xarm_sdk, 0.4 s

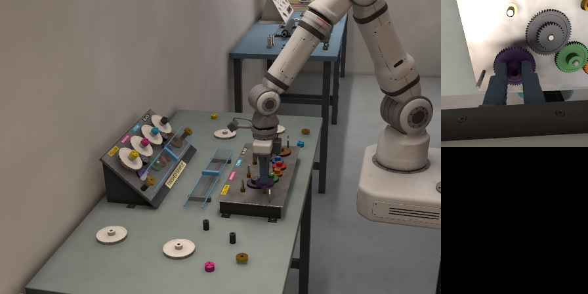R 418 234 98, 0 0 -100, 8 -100 0, 16. Base. Camera 105 1619 823, 28 -87 -41, -96 -29 -3
arm.set_servo_cartesian([418.3, 234.5, 97.5, -179.9, 0.0, 4.3])
arm.set_gripper_position(122)
base.move(0.0, 0.0, 0.0)

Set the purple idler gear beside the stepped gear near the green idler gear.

arm.set_servo_cartesian([419.5, 232.9, 95.3, -179.8, 0.0, 4.3])
arm.set_gripper_position(0)
